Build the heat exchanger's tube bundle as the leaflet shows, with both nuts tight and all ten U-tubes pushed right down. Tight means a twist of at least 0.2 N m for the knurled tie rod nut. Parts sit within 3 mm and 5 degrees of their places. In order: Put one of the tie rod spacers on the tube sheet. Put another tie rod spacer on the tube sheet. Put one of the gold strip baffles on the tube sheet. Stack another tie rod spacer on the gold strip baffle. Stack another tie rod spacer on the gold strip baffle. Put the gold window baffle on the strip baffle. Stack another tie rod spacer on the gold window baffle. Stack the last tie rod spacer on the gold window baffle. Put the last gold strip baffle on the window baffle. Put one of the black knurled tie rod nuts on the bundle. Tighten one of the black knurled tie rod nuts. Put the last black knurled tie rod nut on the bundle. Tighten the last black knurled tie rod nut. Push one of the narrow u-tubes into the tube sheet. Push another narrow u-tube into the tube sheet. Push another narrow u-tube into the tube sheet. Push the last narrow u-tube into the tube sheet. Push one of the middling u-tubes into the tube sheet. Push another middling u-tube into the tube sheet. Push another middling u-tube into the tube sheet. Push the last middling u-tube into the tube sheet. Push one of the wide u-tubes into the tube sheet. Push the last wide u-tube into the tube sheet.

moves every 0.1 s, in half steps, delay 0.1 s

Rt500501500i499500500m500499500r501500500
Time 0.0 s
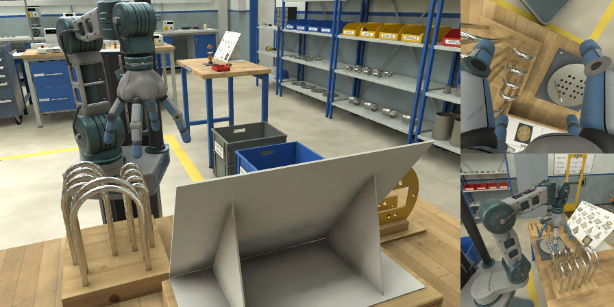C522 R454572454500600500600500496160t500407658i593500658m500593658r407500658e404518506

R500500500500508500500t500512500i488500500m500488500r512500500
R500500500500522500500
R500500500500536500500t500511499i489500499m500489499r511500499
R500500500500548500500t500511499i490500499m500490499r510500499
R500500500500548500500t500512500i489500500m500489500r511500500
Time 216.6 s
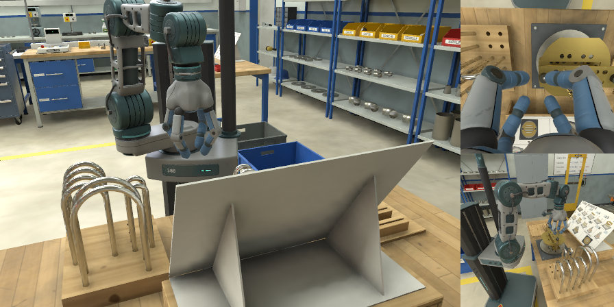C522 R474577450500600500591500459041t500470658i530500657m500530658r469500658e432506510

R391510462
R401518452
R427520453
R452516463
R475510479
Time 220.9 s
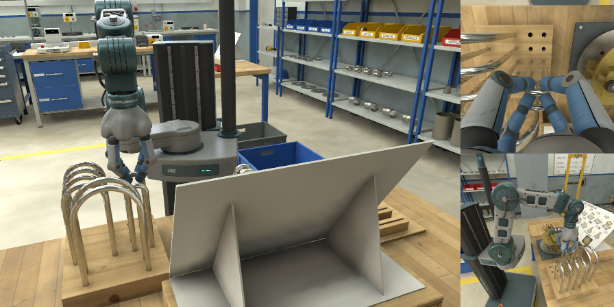C522 R447588438500600500591500458015t500483656i518500657m500517657r482500657e429508506

R503444500
R516422512
R536414524
R556412538
R569416545
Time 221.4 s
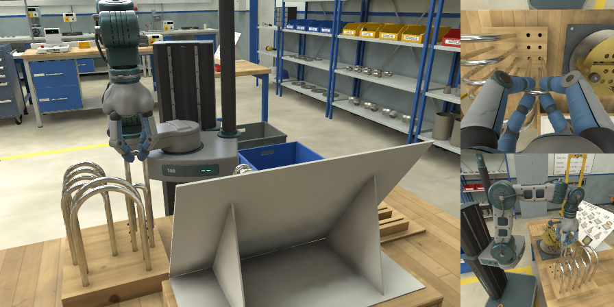C522 R451574440500600500591500458015t500483656i518500657m500517657r482500656e429506509

R570428544
R571440538
R574446536
R589450538
R603456538
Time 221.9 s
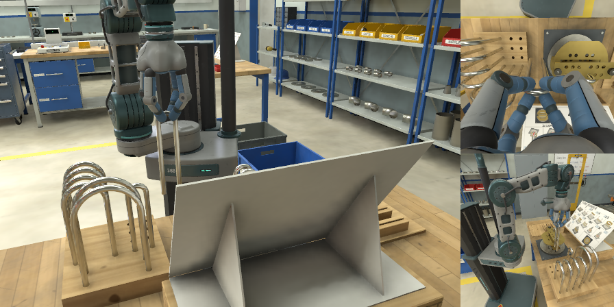C522 R471554452500600500590500457015t500483656i518500657m500517657r482500656e434505510

R610466534
R608478526
R601496513
R589508502
R572514496
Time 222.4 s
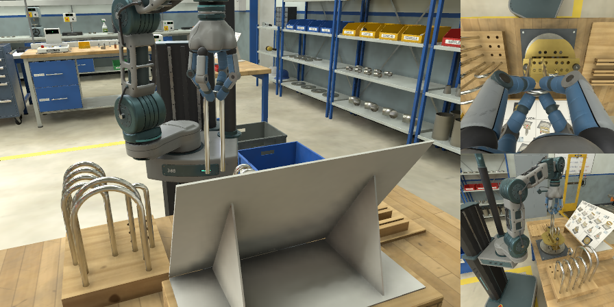C522 R499548459499600500591501458015t500483656i518500657m500517657r482500656e448506501

R550512495
R524508497
hold
hold
hold
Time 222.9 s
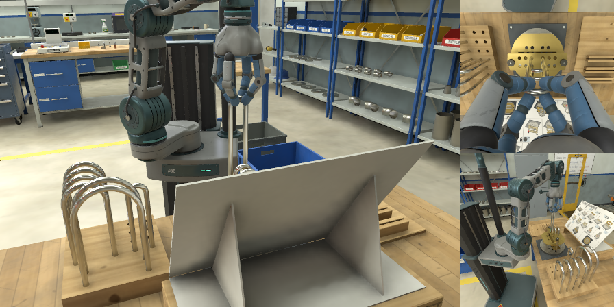C522 R508550458500600500591501458015t500483656i518500657m500517657r482500656e452506498

R501506501
R503510503499502499500
R503510503
R501506501t500517491i472500482
R500506500
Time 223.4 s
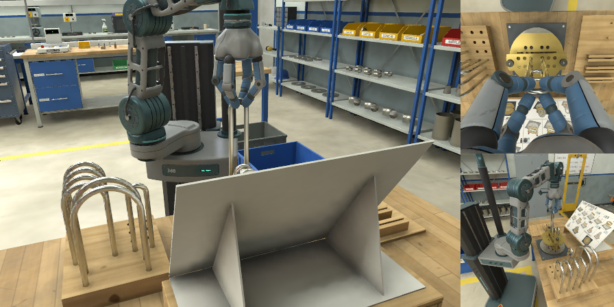C522 R508552458500600500590500457015t500483656i518500657m500517657r482500656e451506499

R500506500
R500506500
R500506500
R500504500
hold
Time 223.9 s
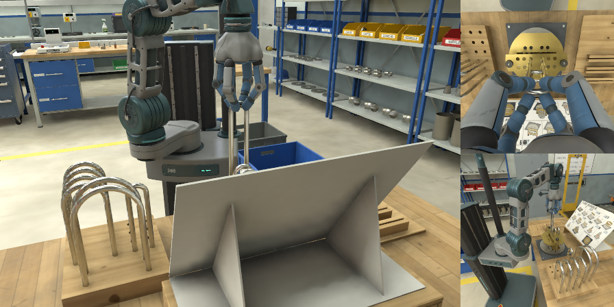C522 R508554458500600500590500457015t500483656i518500657m500517657r482500656e451506499

hold
R500516500t500515493i475500485m500474485r524500486
R500536500t500513493i477500486m500477486r522500487
R496554501t500512495i479500488m500478488r520500489
R494566503i480500488m500479488r519500489
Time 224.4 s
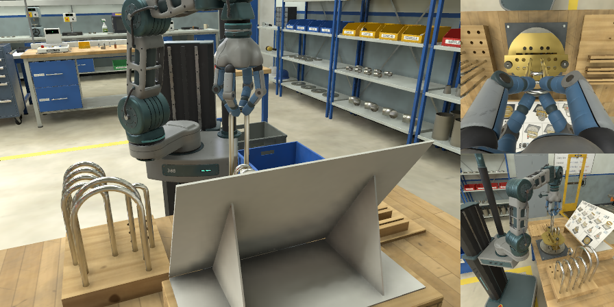C522 R508558458500600500590500457015t500483656i518500657m500517657r482500657e451506500

R494568503t500511495i480500489m500480489r519500490
R496566501i481500489r518500490
R497570500m500481490
R499574501t500510495i482500490r517500491
R500568500
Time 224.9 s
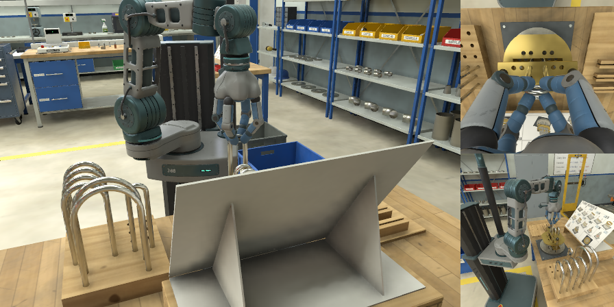C522 R507578459500600500590500457016t500482657i518500657m500517657r482500657e449507500

R500556500m500482490
R500542500
R500530500
R500514500
R500504500
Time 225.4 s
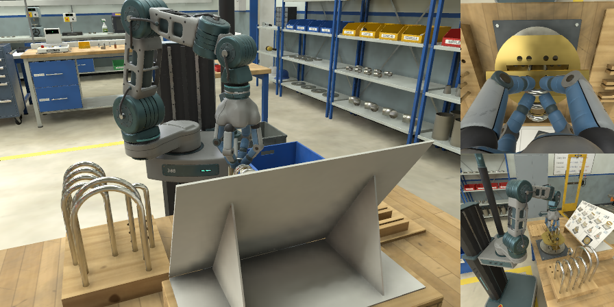C522 R507591459500600500590500457016t500482657i518500657m500517657r482500657e450507499

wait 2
Rt500505498i491500496m500491496r509500496
Rt500500501i501500500m500500501r499500500
Rt500498500i502500500m500502500r498500500
Rt500496500i503500500m500503500r497500500
Rt500497499m500503499
hold
Rr499500500
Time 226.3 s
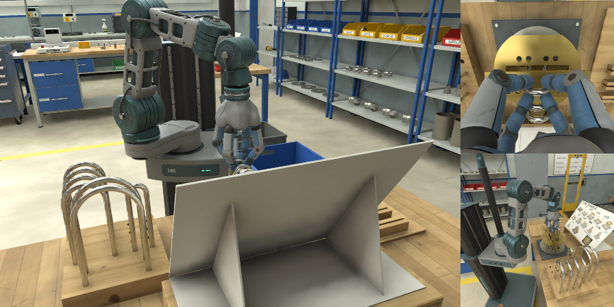C522 R507591459500600500590500457024t500478657i522500657m500521657r478500657e450507499

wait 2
Rm500502500
hold
Rm500502501
hold
R501496499t500494500i506500500m500509501r493500500
R501474499t500492501i508500500m500512501r492500500
R494452497m500513501
R468444486
R436450475499500501500m500501500
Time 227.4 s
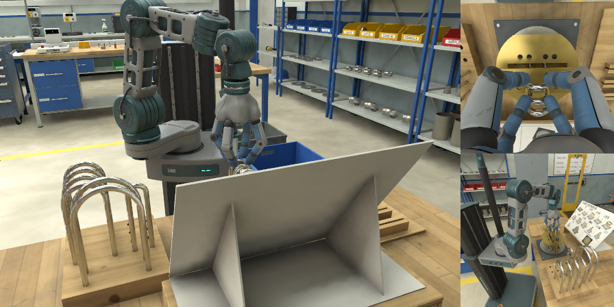C522 R507586458500600500590499457042t500471657i529500657m500532658r471500657e449507500

R410466464497500500500t500499500m500497500
R395482460497498500500m500496500
R389490456497498500500
R387492454497500500500
R390496452494500500500
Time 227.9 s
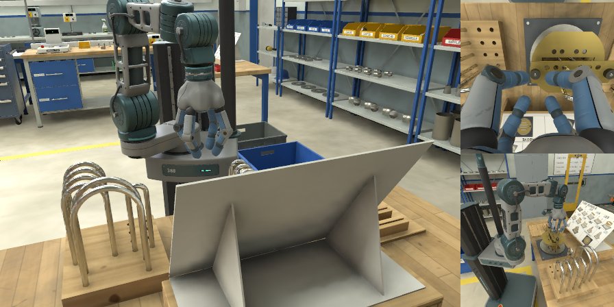C522 R484578449501600498591498458043t500470658i530500657m500531658r470500657e438506506

R395502447494500500500
R402510444494500500500
R412518440493500498500
R431520449493500498500
R452516463494500500500
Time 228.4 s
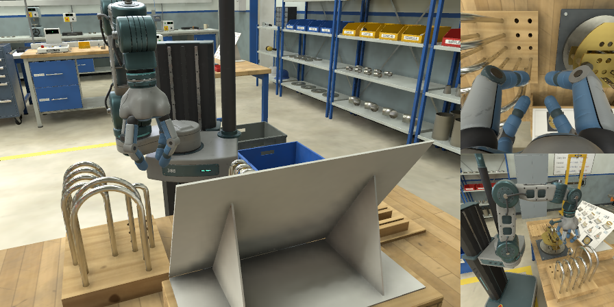C522 R455580433503600493591494458042t500469658i530500657m500531658r470500657e431506506

R477508481e492506491
hold
R500500500
hold
hold
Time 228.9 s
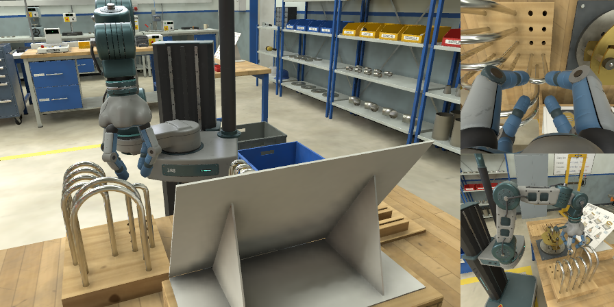C522 R450581429503600491591493459042t500469658i530500657m500531658r470500657e430507504

hold
R501528501t500505500i496500500m500494500r504500500
R503552500
R500548500t500505500i496500500m500494500r504500500
R499528501t500505500i495500500m500494500r504500500
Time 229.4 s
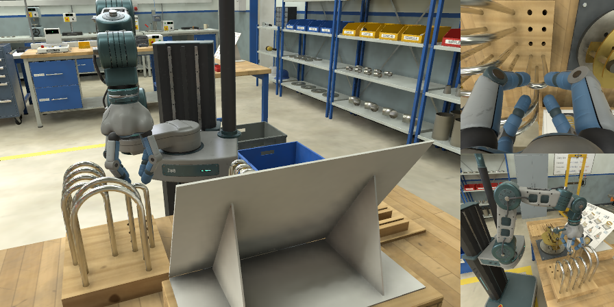C522 R450588429503600491591494459033t500474658i527500657m500526658r473500657e430508503

R500512503t500505500m500494500r504500500
Rt500505500i495500500m500494500r504500500
Rt500506499i495500500m500494499r504500500
Rt500501499i495500500m500499499r504500500
Ri495500500r504500500
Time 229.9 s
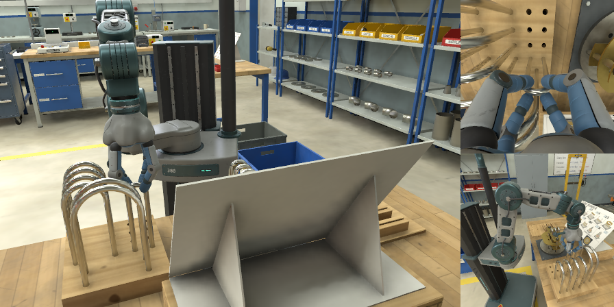C522 R450590430503600491591493458020t500481658i521500657m500520658r478500657e430508503

Rt500501500i499500500m500497499r501500500
Rt500509497i489500494m500485494r511500495
Rt500516492i478500487m500475487r522500488
Rt500520489i472500482m500470481r528500482
R500496500t500518490r527500483
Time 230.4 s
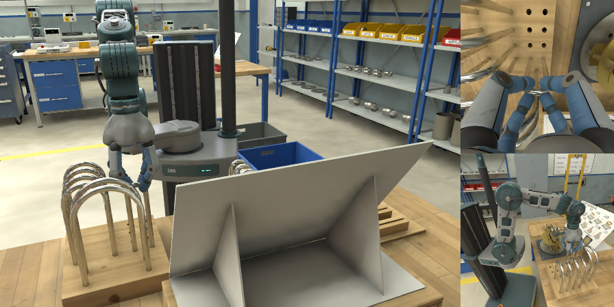C522 R450591430503600491591493458015t500483656i517500656m500517657r482500656e430508503

R499488501r526500484
R500486500
R500492500
hold
hold
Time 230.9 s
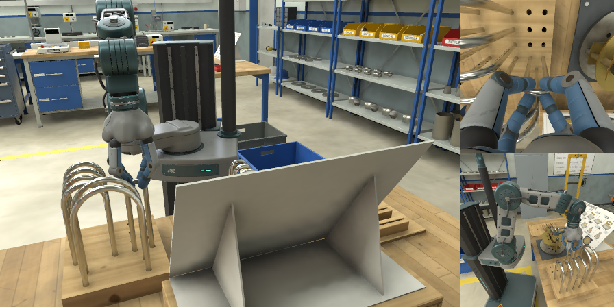C522 R450589430503600491591493459015t500483656i517500656m500517657r482500656e430508503

R500470500
R500440503
R505424514508500503500
R513422532518500508500
R521426562515500505500
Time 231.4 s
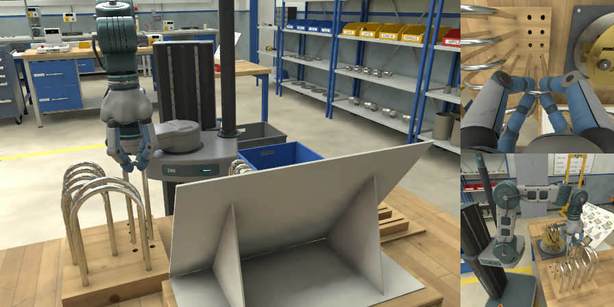C522 R451576432502600495591496458015t500483656i517500656m500517657r482500656e430507505

R534432593507500502500
R554444606
R581458597
R604476578
R615486568
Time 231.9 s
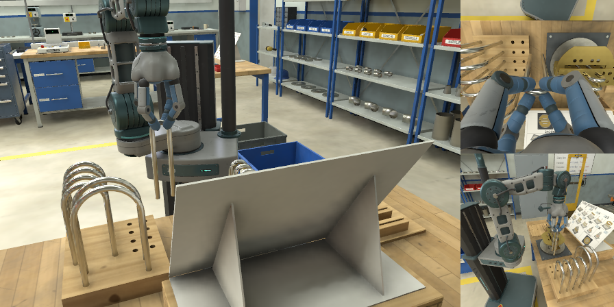C522 R468561457501600499591499458015t500483656i517500656m500517657r482500656e429505517

R621490560
R622492556
R622496538
R614500515
R586500484
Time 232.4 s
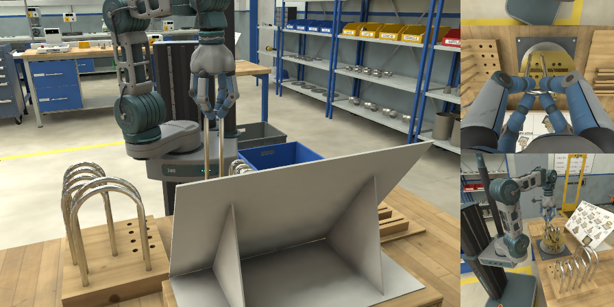C522 R499561468500600500591500458015t500483656i517500656m500517657r482500656e440505507

R551500464
R520498471
R506498489
hold
R500500500
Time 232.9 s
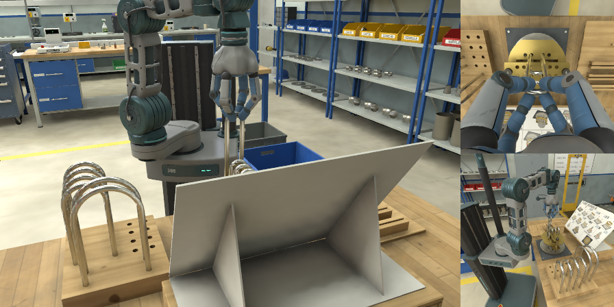C522 R506561463500600500591500458015t500483656i517500656m500517657r482500656e447505503

hold
R500504500
R503512500500502500500
R504514502
R503510500500502500500
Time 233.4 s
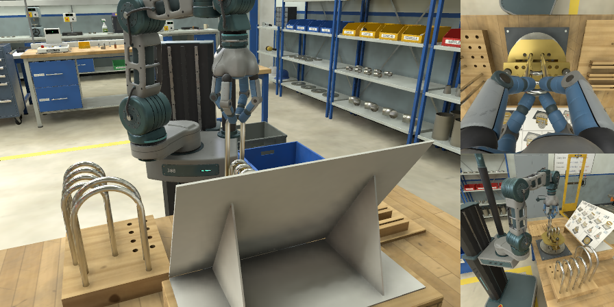C522 R507563463500600500590500457015t500483656i517500656m500517657r482500656e447505503

R500506500
R500506500
R500506500
R500506500
R500504500
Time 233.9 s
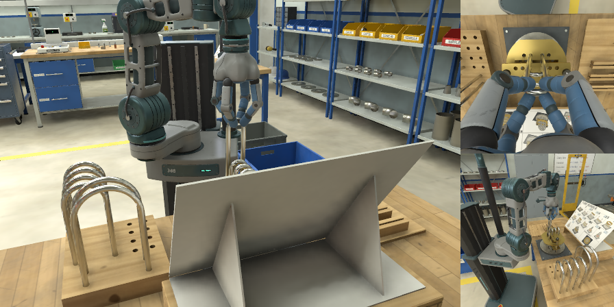C522 R507565463500600500590500457015t500483656i517500656m500517657r482500656e447505503

R500502500
hold
hold
R500514503t500515492i475500485m500473484r525500485
R497534506t500514493i478500487m500476486r522500487
R492554512t500512494i480500488m500478487r520500488
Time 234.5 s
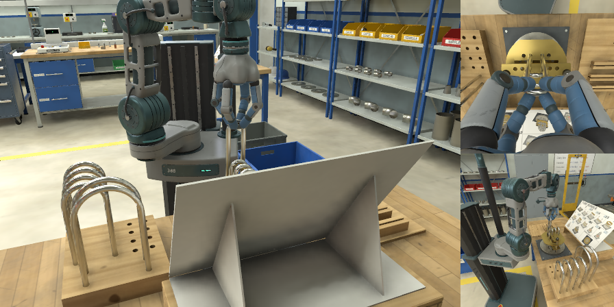C522 R507568463500600500590500457015t500483656i517500656m500517657r482500656e446505503

R489566515i481500489m500479488r519500489
R491568514t500511495i482500490m500480489r518500490
R493562510
R495552507t500510495i483500491m500481490r517500491
R497542503
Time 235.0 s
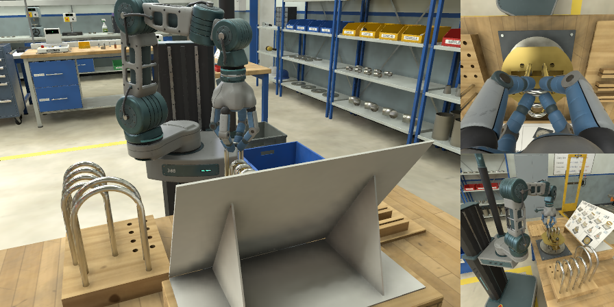C522 R505585466500600500590500457016t500482657i518500657m500517657r482500656e445506504

R500532500
R500524497i483500491m501482491r516500491
R499512499m501482491
hold
Rm501482491
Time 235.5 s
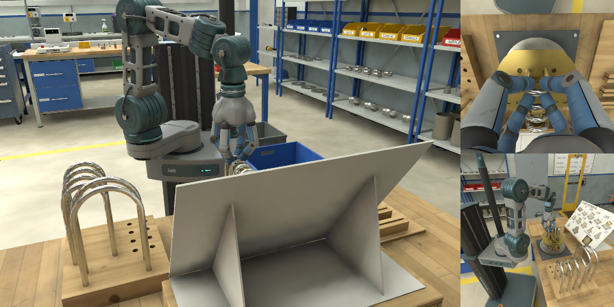C522 R505591466500600500590499457016t500482657i518500657m500517657r482500656e446506503

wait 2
Rt500505498i492500496m500491496r508500496
Rt500501500i499500500m500499500r500500501
Rt500498500i502500500m500502500r498500500
Rt500497500i503500500m500503500r497500500
hold
R500502500
hold
